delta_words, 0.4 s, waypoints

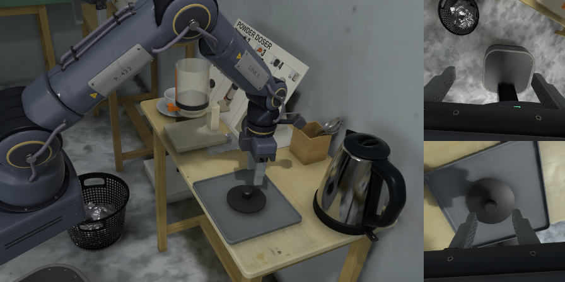R 136 635 785, 0 100 0, 19 0 -98, 50. L -307 404 1100, 0 100 0, 70 0 -71, 110. Base. Camera 742, 3 57 82, 100 -5 0

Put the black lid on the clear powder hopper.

R left 12 down 11 away 7 tipaway 0 L right 0 tipaway 0 B500500500
